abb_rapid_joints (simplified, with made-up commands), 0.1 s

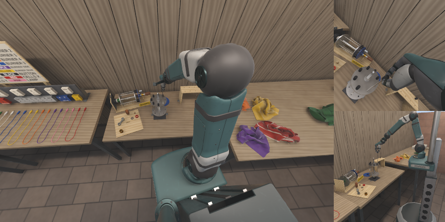R joints -1 11 121 9 5, 574 28 385, 5 6 -100, 100 -5 5, 2, tips 16 35 124, 16 58 125, 6 45 63. Torso joints 704. Camera 10 154 926, 56 -15 -82, -26 -96 0
MoveAbsJ [-1.1,10.8,120.8,8.5,5.3], v10, fine, tool0;
g_MoveTo 1.8;
Set_thumb [16.0,34.9,124.0];
Set_index [16.4,58.2,125.4];
Set_middle [6.1,45.2,62.9];
Set_torso [704.3];

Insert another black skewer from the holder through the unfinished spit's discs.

MoveAbsJ [-1.1,11.8,121.3,7.1,5.3], v60, fine, tool0;
g_MoveTo 0.0;
Set_thumb [17.2,45.9,120.8];
Set_index [17.8,47.0,121.6];
Set_middle [6.0,45.3,63.0];
